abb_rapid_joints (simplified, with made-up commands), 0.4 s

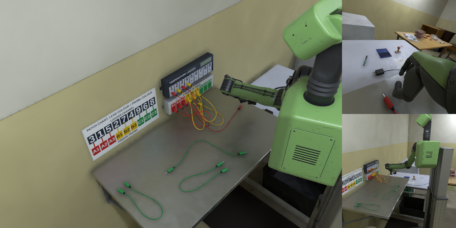R joints 8 42 74 -111 146, 329 -595 49, 5 -37 -93, -91 -39 11, 9, tips 17 30 106, 18 64 108, 6 44 74, -10 40 66. Torso joints 858. Base. Camera 92 643 1030, 38 -66 -65, -89 -44 -8
MoveAbsJ [8.2,41.9,73.7,-110.7,145.6], v10, fine, tool0;
g_MoveTo 8.9;
Set_thumb [17.5,30.1,106.2];
Set_index [17.8,64.3,107.9];
Set_middle [6.0,43.7,74.1];
Set_ring [-10.3,40.4,66.0];
Set_torso [858.0];
Set_base [0.0,0.0,0.0];

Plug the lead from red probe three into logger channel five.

MoveAbsJ [32.8,39.6,41.4,-112.4,143.8], v400, fine, tool0;
g_MoveTo 9.1;
Set_thumb [17.5,29.3,106.2];
Set_index [17.7,64.1,107.4];
Set_middle [6.0,43.8,74.3];
Set_ring [-10.3,40.7,65.9];
